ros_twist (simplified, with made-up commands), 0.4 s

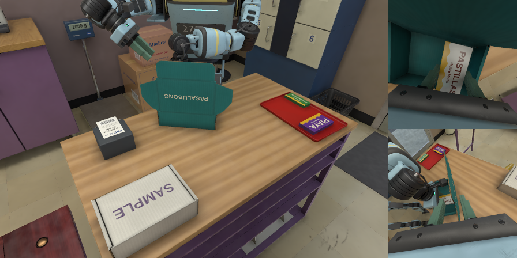R 681 -126 318, -1 71 -70, 100 -1 -2, 35. L 595 -42 110, 17 0 -98, -1 -100 0, 57. Base. Camera 1449 122 624, -77 -9 -63, -12 99 0

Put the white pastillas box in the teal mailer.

right_twist: {linear: {x: 0.000, y: 0.000, z: 0.000}, angular: {x: 0.00, y: 0.00, z: 0.00}}
right_gripper: {position: 0.035}
left_twist: {linear: {x: 0.011, y: 0.003, z: -0.106}, angular: {x: 0.00, y: 0.00, z: 0.00}}
left_gripper: {position: 0.055}
cmd_vel: {linear: {x: 0.000, y: 0.000}, angular: {z: 0.000}}
